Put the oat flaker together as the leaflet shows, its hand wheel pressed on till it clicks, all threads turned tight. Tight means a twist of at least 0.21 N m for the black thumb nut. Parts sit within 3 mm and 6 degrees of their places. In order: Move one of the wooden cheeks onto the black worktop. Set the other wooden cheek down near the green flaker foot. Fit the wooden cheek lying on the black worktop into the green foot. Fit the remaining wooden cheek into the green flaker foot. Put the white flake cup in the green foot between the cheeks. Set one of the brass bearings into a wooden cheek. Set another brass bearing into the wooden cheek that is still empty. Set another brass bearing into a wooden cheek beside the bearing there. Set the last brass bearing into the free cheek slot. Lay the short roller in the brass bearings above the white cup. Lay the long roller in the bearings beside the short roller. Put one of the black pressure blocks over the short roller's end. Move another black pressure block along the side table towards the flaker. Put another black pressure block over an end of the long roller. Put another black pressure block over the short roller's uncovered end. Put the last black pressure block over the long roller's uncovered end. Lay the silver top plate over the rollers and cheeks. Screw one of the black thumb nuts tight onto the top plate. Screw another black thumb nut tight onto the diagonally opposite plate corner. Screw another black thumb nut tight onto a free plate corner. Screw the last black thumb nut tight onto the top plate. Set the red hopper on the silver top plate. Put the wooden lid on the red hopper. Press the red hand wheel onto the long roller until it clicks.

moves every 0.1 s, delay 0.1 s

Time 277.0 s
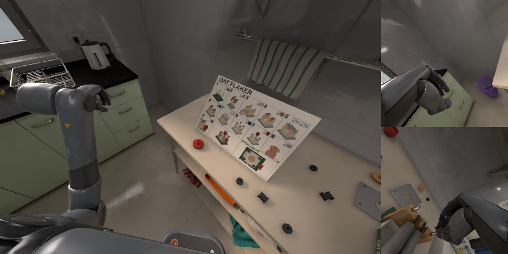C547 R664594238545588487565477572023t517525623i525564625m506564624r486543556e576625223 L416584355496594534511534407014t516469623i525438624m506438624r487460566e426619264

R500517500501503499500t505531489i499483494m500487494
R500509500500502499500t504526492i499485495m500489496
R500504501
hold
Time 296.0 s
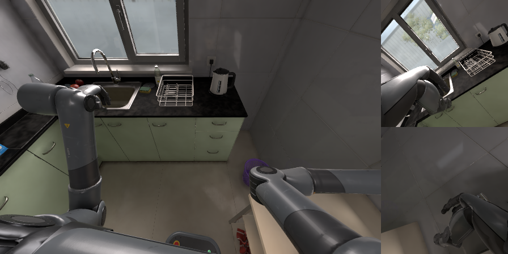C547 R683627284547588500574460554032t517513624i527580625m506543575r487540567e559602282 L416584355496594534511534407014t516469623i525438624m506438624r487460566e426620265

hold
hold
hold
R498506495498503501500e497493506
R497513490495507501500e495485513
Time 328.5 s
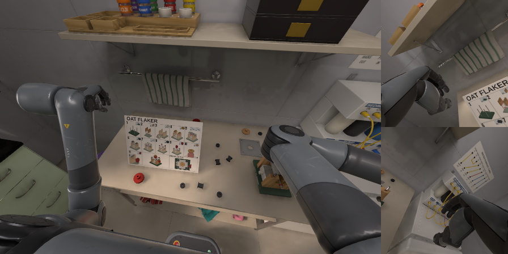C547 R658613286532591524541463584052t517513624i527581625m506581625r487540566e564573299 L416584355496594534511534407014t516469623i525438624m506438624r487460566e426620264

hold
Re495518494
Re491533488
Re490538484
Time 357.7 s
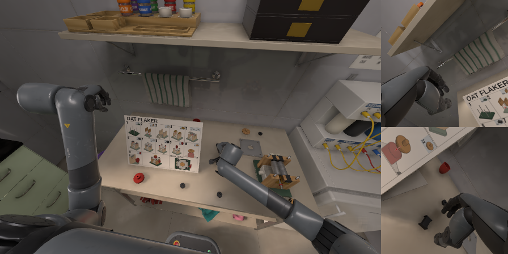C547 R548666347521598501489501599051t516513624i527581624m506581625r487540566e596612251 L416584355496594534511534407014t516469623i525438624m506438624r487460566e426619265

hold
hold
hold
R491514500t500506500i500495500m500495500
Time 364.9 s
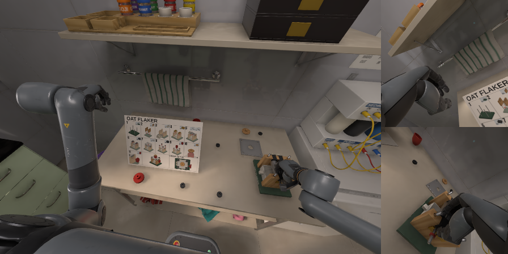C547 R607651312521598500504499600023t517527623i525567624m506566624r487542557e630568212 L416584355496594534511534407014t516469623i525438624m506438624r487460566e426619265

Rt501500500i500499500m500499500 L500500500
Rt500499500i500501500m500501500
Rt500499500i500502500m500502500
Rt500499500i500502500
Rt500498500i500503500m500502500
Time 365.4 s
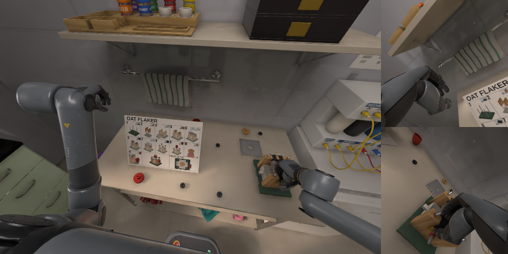C547 R607650312521598500504499600028t517524623i526569624m506568625r487542557e630568212 L416584355496594534511534407014t516469623i525438624m506438624r487460566e426619265

Rt500492500i501509500m500507500r500499504
Rt500493500i501510500r500499505
Rt500496500i501508500r500499505
Ri500502500r500499505
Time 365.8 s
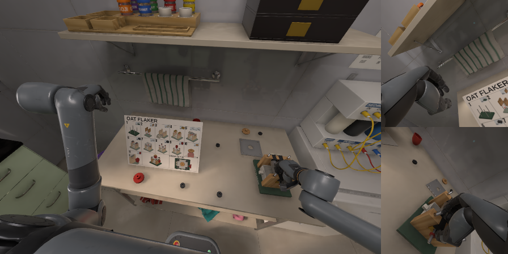C547 R607651312521598500504499600042t517518623i526578624m506574625r487541561e630568212 L416584355496594534511534407014t516469623i525438624m506438624r487460566e426619265

R502492500i500499500r500499505
R506477500i500497500
R511467500i500497500
R517465499
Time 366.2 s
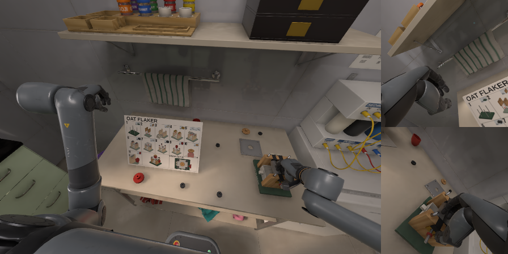C547 R609644312521598500504499600042t517518623i526578624m506575625r487540566e631557212 L416584355496594534511534407014t516469623i525438624m506438624r487460566e426619265

R514474499
R505488500i500499500
hold
L500500500
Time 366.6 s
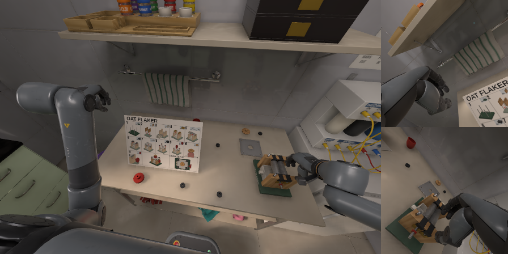C547 R613636312521598500504499600041t517518623i526576624m506575625r487540567e631545214 L416584355496594534511534407014t516469623i525438624m506438624r487460566e426619265

hold
hold
R501487499e498490496 L500500500
R500474500e497492488
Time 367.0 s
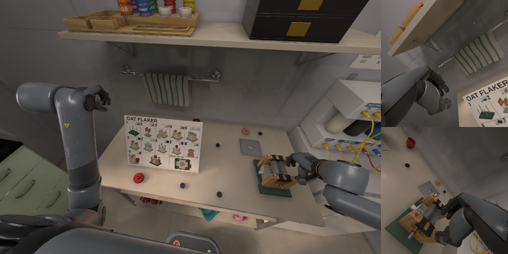C547 R613635312521598500504500600041t517518623i526576624m506575625r487540567e630543213 L416584355496594534511534407014t516469623i525438624m506438624r487460566e426619265

R499468500
R500463500
R501461499
R500461500
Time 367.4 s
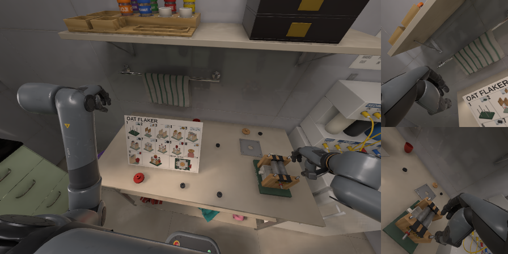C547 R614621312521598500504499600041t517518623i526576624m506575625r487540567e629547204 L416584355496594534511534407014t516469623i525438624m506438624r487460566e426620265

R500470501
R500486501
R500497500
R500500500
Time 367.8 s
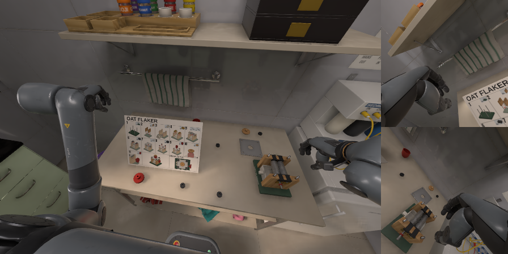C547 R614611312521598500504500600041t517518623i526576624m506575625r487540567e628548202 L416584355496594534511534407014t516469623i525438624m506438624r487460566e426620265

hold
R500502500 L500502499
R500508500e500505501 L500508500e500508500
R500516500e500514501 L500516500e500517501
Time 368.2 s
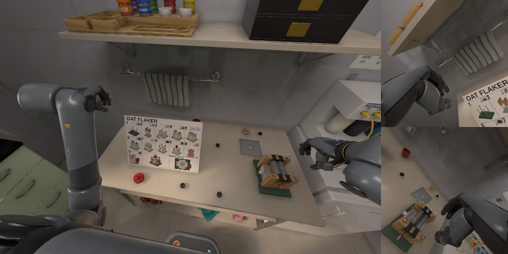C547 R613611312521598500504499600041t517518623i526576624m506575625r487540567e628548202 L416585355496594534511534407014t516469623i525438624m506438624r487460566e426620264

R500523500e500521501 L500523500e500522500
R500527501e500521502 L500526500e501524496
R500525500e500521502 L500525500e501523497
R500522500e500522500 L500522500e500522500
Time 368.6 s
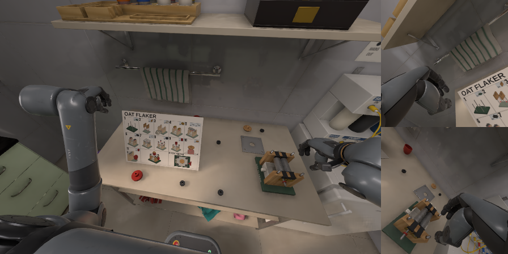C547 R613613312521598499504500600041t517518623i526576624m506575625r487540567e628547202 L416586355496594534511534407014t516469623i525438624m506438624r487460566e426620263

R500521500e500522500 L500521500e500521501
R500521500e500522500 L500521500e500521500
R500517500e500522499 L500517500e499519503
R500509500e500518498 L500509500e498514506
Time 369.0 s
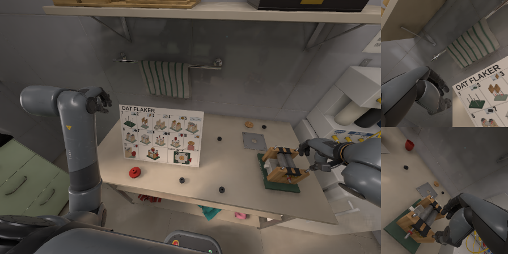C547 R613612312521598500504500600041t517518623i526576624m506575625r487540567e628547202 L416586355496594534511534407014t516469623i525438624m506438624r487460566e426620264

hold
hold
hold
hold
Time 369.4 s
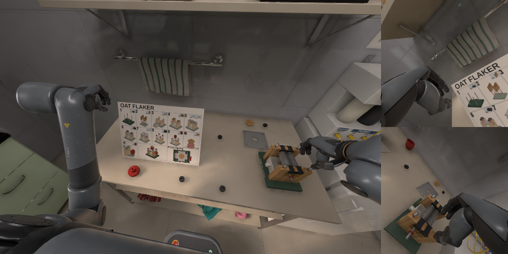C547 R613611312521598500504500600041t517518623i526576624m506575625r487540567e628547202 L416584355496594534511534407014t516469623i525438624m506438624r487460566e426619265

hold
Rt500499501i500502501m500499499
Rt500492501i501510502m500488493
Rt500481501i502520502m500475478
Rt500474498i502523499m500472460
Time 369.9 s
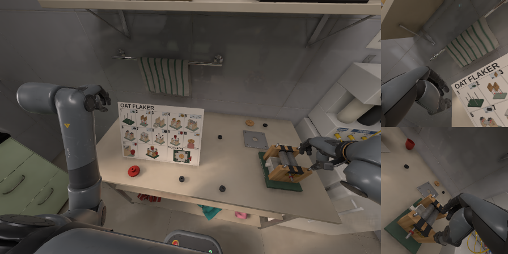C547 R613611312521598500504500600048t517510625i527587627m506561616r487540567e628547202 L416584355496594534511534407014t516469623i525438624m506438624r487460566e426619265

Rt500478497i502518497m500482463
Rm500494478
Rm500498492
Rm500500495
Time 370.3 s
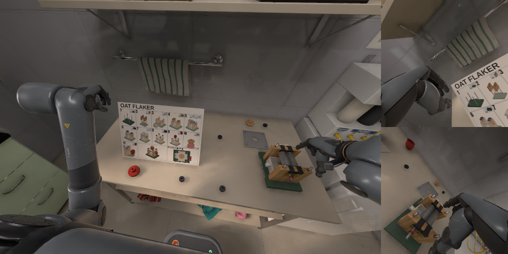C547 R613611312521598500504500600069t517488622i529604624m506544579r487540567e628547202 L416584355496594534511534407014t516469623i525438624m506438624r487460566e426619265

Rt500499500m500500496
hold
hold
Re500511499
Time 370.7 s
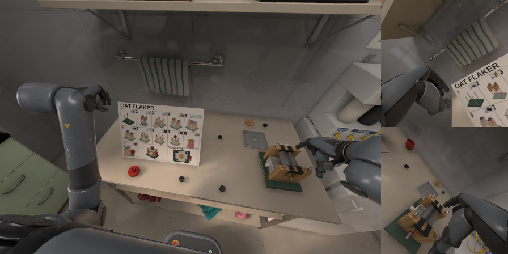C547 R613611312521598500504500600071t517487622i529605624m506544575r487540567e628547202 L416584355496594534511534407014t516469623i525438624m506438624r487460566e426619265

Re501524496
Re499533496
Re497538497
Re495542499
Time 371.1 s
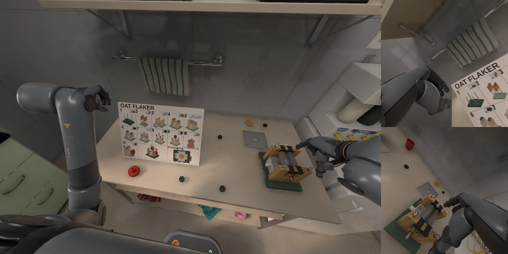C547 R614611312521598500504500600070t517487622i529605624m506544575r487540567e628561200 L416584355496594534511534407014t516469623i525438624m506438624r487460566e426620265

R499500500e493542500
R499501500e490545502
Re487546505
Re484546507
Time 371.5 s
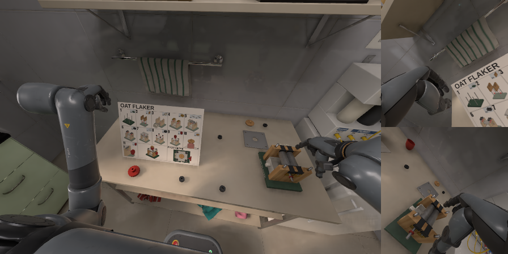C547 R613611312521598500504499600070t517487622i529605624m506544575r487540567e624580201 L416584355496594534511534407014t516469623i525438624m506438624r487460566e426620265

Re482543509
Re481539511
hold
Re495508503
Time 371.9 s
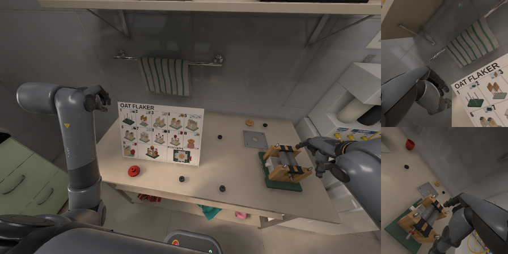C547 R613611312521598500504499600070t517487622i529605624m506544575r487540567e617594204 L416584355496594534511534407014t516469623i525438624m506438624r487460566e426619265

R500500499
hold
hold
R503503511500501501500t500503501i499496501
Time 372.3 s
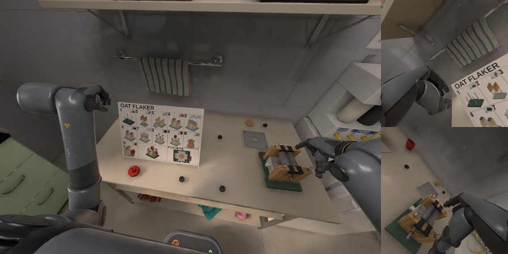C547 R613611312521598500504499600070t517487622i529605624m506544575r487540567e616595205 L416584355496594534511534407014t516469623i525438624m506438624r487460566e426620265

R506508523t500509502i499491501
R510512536500502502500t500511502i499489501
R513516546500503503500t500511501i499488498
R514517550501504503500t500510497i499489493
